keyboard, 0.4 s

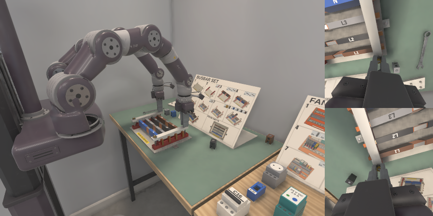R 90 415 794, 0 100 1, -42 -1 91, 12. L -39 416 1002, 0 100 1, -18 0 98, 12. Base. Camera 1361, -2 38 92, 100 6 0

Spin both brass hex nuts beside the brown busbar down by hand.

R> e43 x5 L> e43 x5
